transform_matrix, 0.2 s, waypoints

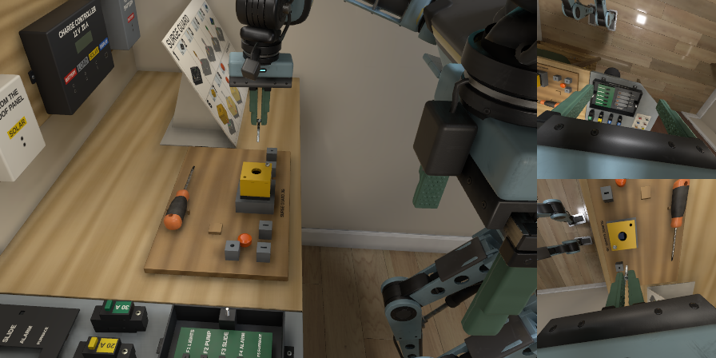R 484 -136 180, 2 0 -100, 100 6 2, 8. L 327 350 351, 0 0 -100, 0 100 0, 110. Base. Camera 468 561 578, -1 -79 -62, -100 -1 2
right matrix: -0.059 0.998 0.018 0.484 0.998 0.059 0.003 -0.136 0.002 0.019 -1.000 0.180; gripper: 0.008
left matrix: -1.000 0.000 0.000 0.327 0.000 1.000 0.001 0.350 0.000 0.001 -1.000 0.351; gripper: 0.110
base: 0.000 0.000 0.000

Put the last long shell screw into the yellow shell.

right matrix: -0.445 0.896 0.021 0.490 0.896 0.445 0.003 -0.115 -0.007 0.020 -1.000 0.183; gripper: 0.000
left matrix: -1.000 0.000 0.000 0.327 0.000 1.000 0.000 0.351 0.000 0.000 -1.000 0.351
